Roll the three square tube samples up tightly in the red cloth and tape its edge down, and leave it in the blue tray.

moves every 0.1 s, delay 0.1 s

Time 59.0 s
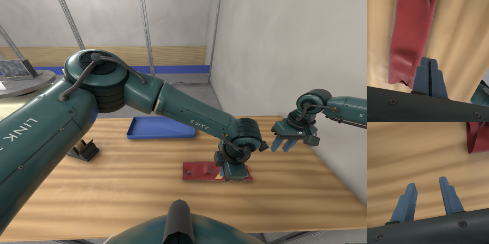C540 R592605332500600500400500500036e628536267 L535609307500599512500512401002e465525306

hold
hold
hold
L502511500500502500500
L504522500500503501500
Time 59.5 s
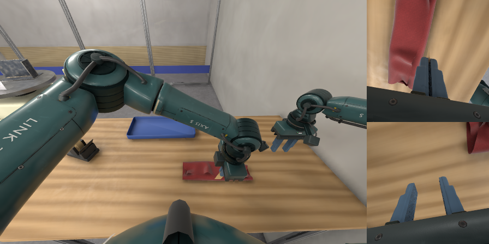C540 R592605332500600500400500500036e628536267 L536611307501599512498512401002e465526306

L504522504500503501500
L502513509500502500500
L500506513499501500500
L500503515
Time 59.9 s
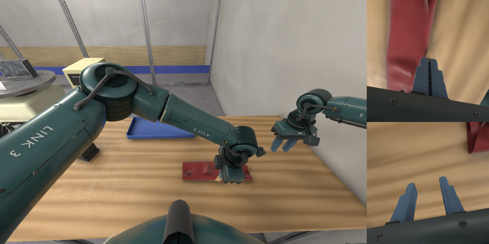C540 R592605332500600500400500500036e628536267 L536616310500599512495512401002e467531307

L500503517499500500500
L500505518
L499508518
L499512516
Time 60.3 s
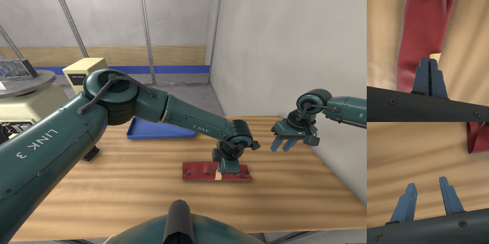C540 R592605332500600500400500500036e628536267 L536619318500599510495510401002e467534307

L500515512
L500516508
L500514505
L500512502
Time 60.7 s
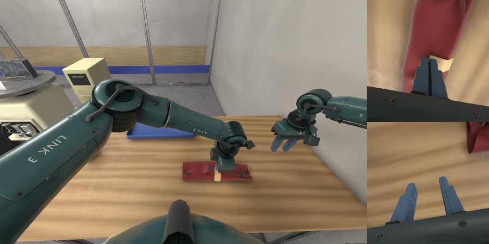C540 R592605332500600500400500500036e628536267 L536625321500599510495510401002e468539307

L500507501
L500504500500500500510
L499504501500500500507
L500502502500500500506
